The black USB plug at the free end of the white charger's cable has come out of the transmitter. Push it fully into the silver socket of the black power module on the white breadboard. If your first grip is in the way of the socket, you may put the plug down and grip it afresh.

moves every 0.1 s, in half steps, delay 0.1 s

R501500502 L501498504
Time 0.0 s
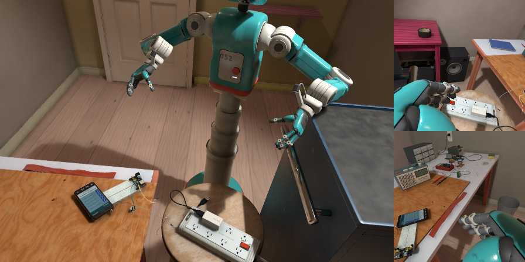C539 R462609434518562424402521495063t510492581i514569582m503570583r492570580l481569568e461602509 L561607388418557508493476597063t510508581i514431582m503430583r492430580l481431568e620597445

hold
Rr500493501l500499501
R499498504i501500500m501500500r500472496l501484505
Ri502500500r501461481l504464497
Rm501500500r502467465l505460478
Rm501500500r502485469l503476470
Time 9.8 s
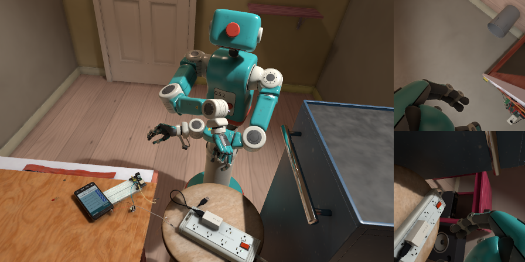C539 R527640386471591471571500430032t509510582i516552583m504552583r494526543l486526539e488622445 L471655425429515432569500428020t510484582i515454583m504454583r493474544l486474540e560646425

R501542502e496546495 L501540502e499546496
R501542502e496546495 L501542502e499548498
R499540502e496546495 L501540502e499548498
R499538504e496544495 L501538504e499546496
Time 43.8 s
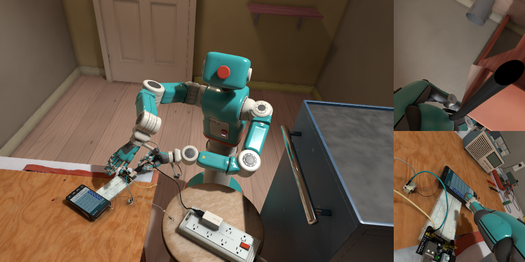C539 R458653390500600500418500443017t539567549i517592567m503597572r488595565l472578559e468623455 L466662399433498426574490433000t509476582i515472581m504460584r493474540l486474536e556662412

Rt488477508i495450512m501437489r504440501l508460507
Rt481471501i498457503m501450471r505442475l513450487
Rt482476497m502477471r503467468l510464473
Ri501489498l507487476
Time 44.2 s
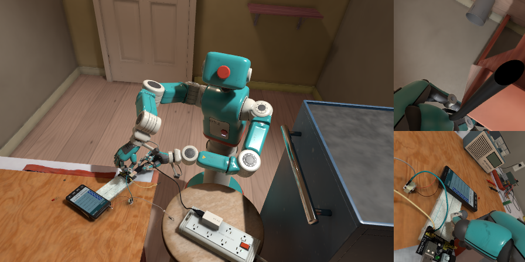C539 R458653390500600500418500443000t527546558i510543584m503533566r492535567l479538564e468623455 L466662399433498426574490433000t509476582i515472581m504460584r493474540l486474536e556662412

Rt494493498i500497499
Ri500498500m500500497r500500496l501500497
R502500499
R503504495t499499499
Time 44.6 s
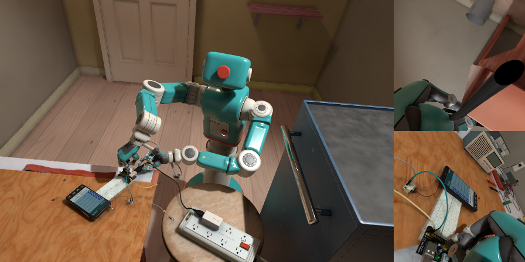C539 R458653390500600500418500443000t515530555i511532582m504529551r493527546l485525540e468623455 L466662399433498426574490433000t509476582i515472581m504460584r493474540l486474536e556662412

R502510493r500500499
R502516493
R502520493500502500500
R501522496
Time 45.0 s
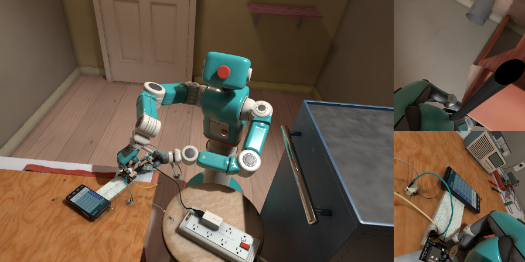C539 R458655388500600500418500443000t514529554i511532582m504529549r493527544l486526539e469625453 L466662399433498426574490433000t509476582i515472581m504460584r493474540l486474536e556662412

R502520499
R503514503
R503510503
hold
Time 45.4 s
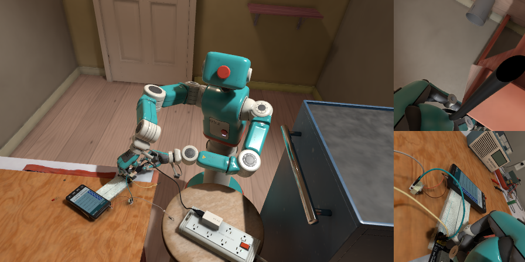C539 R458659387500600500417500444000t514529554i511531582m504529549r493527544l486526539e469627452 L466662399433498426574489433000t509476582i515472581m504460584r493474540l486474536e556662412

hold
hold
R504506505i500501500 L502498499
hold
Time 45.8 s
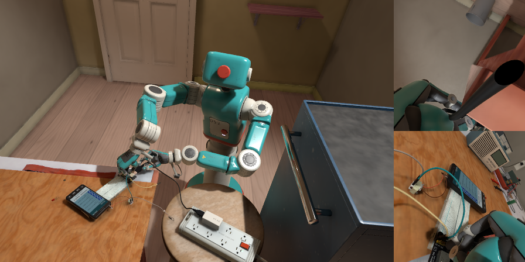C539 R458659387500600499417500444000t514529554i512531582m504529549r493527544l486526539e469627452 L466662399433498426574490433000t509476582i515472581m504460584r493474540l486474536e556662412

R506504507i500499500 L503498497t501490497m500508497r500499499l500499499
R507506508i500500501
R507506508i500499500 L503498497
R507508508i500499500
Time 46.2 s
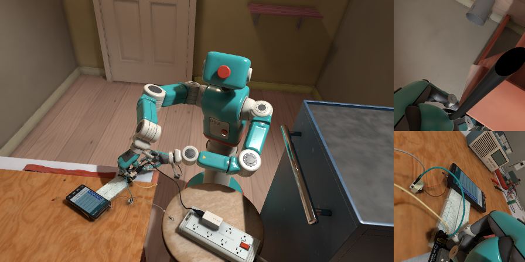C539 R458659388500600499417500444000t514529554i511532582m504529549r493527544l486526539e468627453 L466662399432498426573490433000t509475582i515472581m504459584r493473539l486474535e556662412

Ri499500500 L501498498
Ri500499500e504498499
R504504505i500498499 L501498498
Ri501496499 L502498499
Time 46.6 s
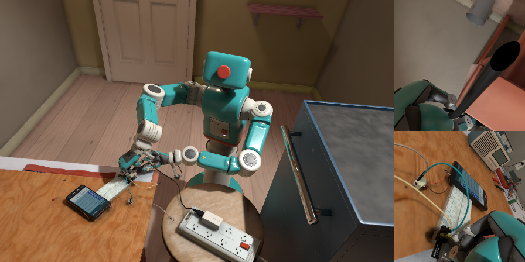C539 R458660388500600500417500444000t514529554i511534583m504529549r493527544l486526539e468626453 L466662398432498426573490433000t509475582i515471581m505459584r493473539l486473535e556662412

R504500505i501496499
Ri501494498
hold
hold
R502498501i500495499
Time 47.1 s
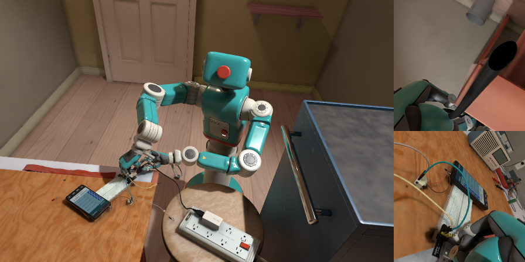C539 R459660388500600500417500444000t514529554i511535583m504529549r493527544l486526539e468626453 L466662398432498426573490433000t509475582i515471581m505459584r493473539l486473535e556662412

R502498499i501494498
Ri501494498
Ri501494498
R507498504
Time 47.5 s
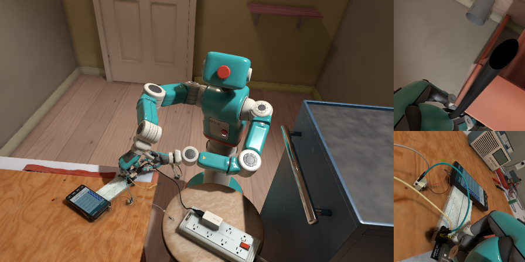C539 R458660388500600500417500444000t514529554i511533582m504529549r493527544l486526539e469626453 L466662398432498426573490433000t509475582i515471581m505460584r493473539l486473535e556662412

R508498506 L502498499
R509500508i501494498 L501498498
R509500508 L501498496
Ri501492497
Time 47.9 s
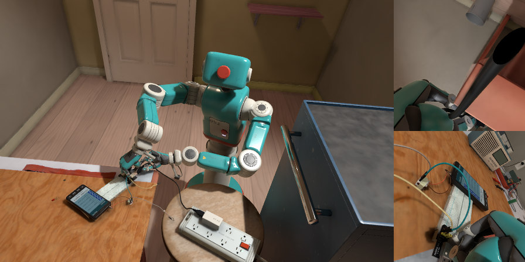C539 R459660388500600500417500444000t514529554i511535583m504529549r493527544l486526539e468626453 L467662398432498426573490433000t509475582i515471581m505459584r493473539l486473535e556662412

R508500506i502490497 L500500494
Ri502490497
R506500507i502488496 L498498494
Ri500489496
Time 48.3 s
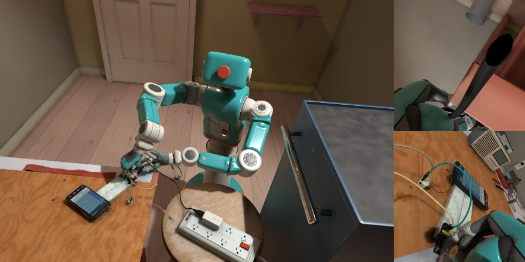C539 R460660388500600500417500444000t514529554i512537584m504529549r493527544l486526539e468626453 L467662398432498426573490433000t509475582i515471581m505459584r493473539l486473535e556662412

Ri500487495
hold
Ri502485495
Ri503484494
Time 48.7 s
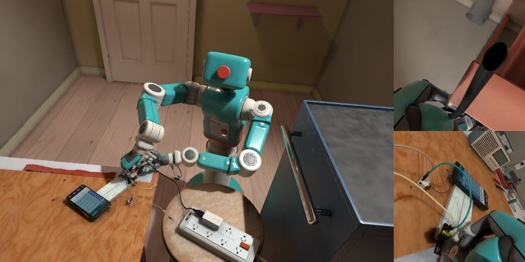C539 R460660388500600500417500444000t514529554i511537584m504529549r493527544l486526539e468626453 L466662397432498426573490433000t509475582i515471581m505459584r493473539l486473535e556661411

hold
R506500507 L501498496
Ri503483493
Ri504482493 L502498493
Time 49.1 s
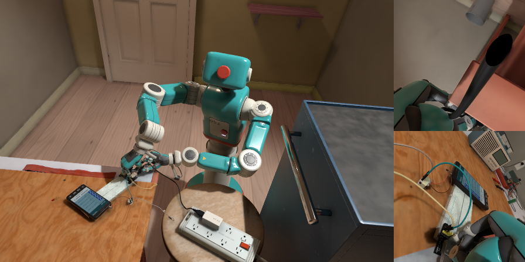C539 R460660389500600500417500444000t514529554i510537584m504529549r493527544l486526539e468626453 L467662397432498426573490433000t509475582i515471581m505459584r493473539l486473535e556661411

R507498508i504482492 L502498491
hold
L500498492
Ri505479490 L500498492
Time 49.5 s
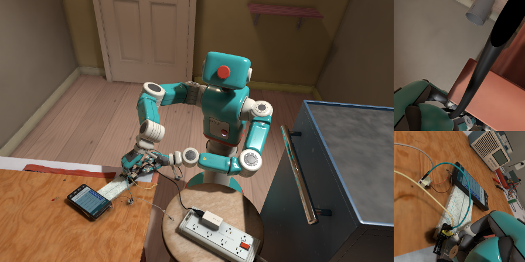C539 R460660389500600500417500444000t514529554i510537584m504529549r493527544l486526539e468625454 L467662397432498427573490433000t509475582i515471581m505458584r493473539l486473535e557661411

R505498509i505478490
Ri506478489
hold
hold
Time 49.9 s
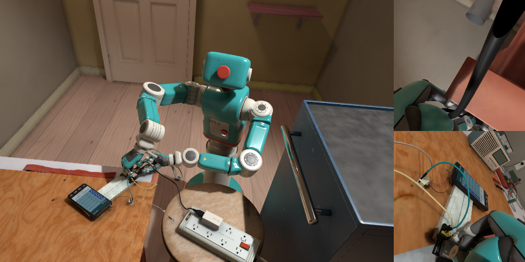C539 R460660389500600500417500444000t514529554i511535583m504529549r493527544l486526539e468625454 L467662397432498427573490433000t509475582i515471581m505458584r493473539l486473535e557661411

R506500507 L500500492
Ri506478489
R506498505 L500498494
R503498503i506477488 L501498498
R502498499i507477487 L503498497
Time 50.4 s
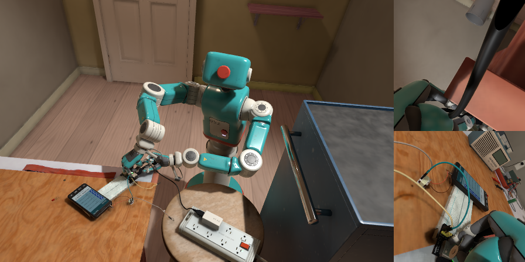C539 R460660389500600500417500444000t514529554i511535583m504529549r493527544l486526539e468625454 L467662396432498427573490433000t509475582i515471581m505458584r493473539l486473535e557661411

R501496498 L504498499
R504492499 L506498498
R504488501 L508500498
R503484503i505486491 L507500496
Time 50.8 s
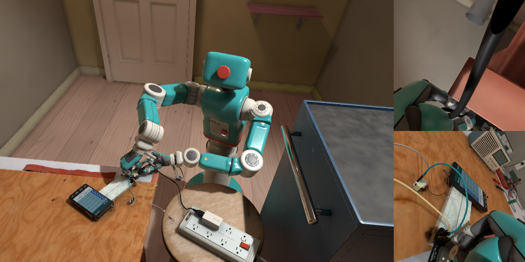C539 R460659388500600500417500444000t514529553i512526580m504529549r493527544l486526539e469626453 L468662397432498426573490433000t509475582i515471581m505458584r493473539l486473535e558661411

R503480503i500502501 L508498500
R506476505i498509505 L509498502
R508476506i498510505 L507498502
R506480507 L506498500
